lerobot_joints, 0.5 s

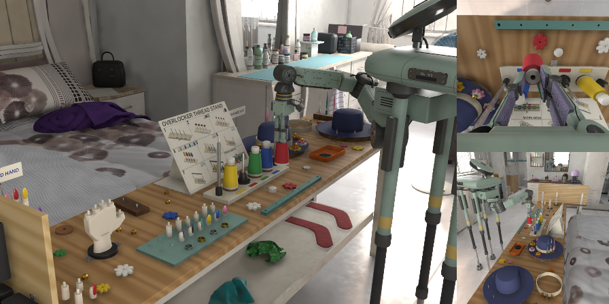R joints 40 103 -72 116 -70 100 -118, 610 141 192, 0 0 -100, -31 95 0, 27. Torso joints 615. Base. Camera -827 1459 786, 76 -56 -32, -59 -81 0
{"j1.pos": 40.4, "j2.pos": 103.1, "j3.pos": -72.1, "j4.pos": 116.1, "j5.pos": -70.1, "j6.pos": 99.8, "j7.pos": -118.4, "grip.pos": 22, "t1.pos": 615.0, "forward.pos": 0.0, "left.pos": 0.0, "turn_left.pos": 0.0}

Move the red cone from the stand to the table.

{"j1.pos": 47.3, "j2.pos": 97.3, "j3.pos": -79.3, "j4.pos": 123.9, "j5.pos": -77.9, "j6.pos": 95.0, "j7.pos": -120.0, "grip.pos": 19, "t1.pos": 615.1, "forward.pos": 0.1, "left.pos": -0.2, "turn_left.pos": 0.0}
